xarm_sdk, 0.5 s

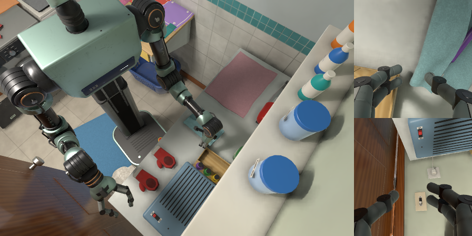R 511 -260 1211, 77 0 -64, 0 100 0, 45, tips 0 -32 145, 12 31 146, -12 30 146. L 489 237 917, -1 0 -100, -35 94 0, 36, tips 0 28 145, 12 -26 147, -12 -26 147. Base. Camera 617 -85 2033, -28 24 -93, 65 76 0
right.set_servo_cartesian([510.6, -260.4, 1211.4, 179.9, 49.9, 180.0])
right.set_gripper_position(305)
right.move_thumb(0.0, -32.0, 145.2)
right.move_index(11.5, 30.6, 146.5)
right.move_middle(-11.5, 30.1, 146.4)
left.set_servo_cartesian([488.5, 236.8, 917.3, 179.8, -0.5, -159.5])
left.set_gripper_position(244)
left.move_thumb(0.0, 27.6, 145.2)
left.move_index(11.5, -25.7, 146.7)
left.move_middle(-11.5, -25.7, 146.6)
base.move(0.0, 0.0, 0.0)

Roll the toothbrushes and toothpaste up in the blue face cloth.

right.set_servo_cartesian([511.1, -260.5, 1211.1, 180.0, 49.9, 180.0])
right.set_gripper_position(306)
right.move_thumb(0.0, -32.1, 145.2)
right.move_index(11.5, 31.0, 146.8)
right.move_middle(-11.5, 31.1, 146.1)
left.set_servo_cartesian([472.7, 244.8, 937.4, 180.0, 0.2, -163.2])
left.set_gripper_position(238)
left.move_thumb(0.0, 26.7, 145.2)
left.move_index(11.5, -26.3, 147.2)
left.move_middle(-11.5, -26.1, 147.1)
base.move(-0.1, 0.2, 0.0)
